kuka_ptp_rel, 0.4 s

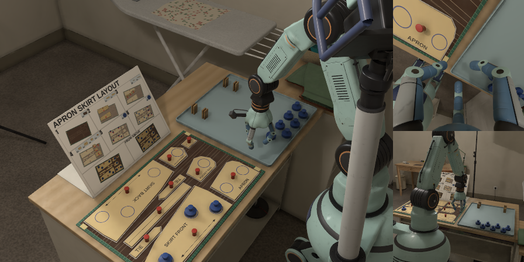R joints 13 16 129 5 28 68, 337 -78 107, -1 1 -100, 8 -100 -1, 50, tips 0 -33 146, 29 17 146, -29 16 147. Torso joints 260. Base. Camera -141 919 1126, 45 -60 -67, -80 -60 0

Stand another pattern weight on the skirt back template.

PTP_REL {A1 12.49, A2 5.35, A3 -6.91, A4 3.39, A5 2.49, A6 1.77}
GRIP(50.4)
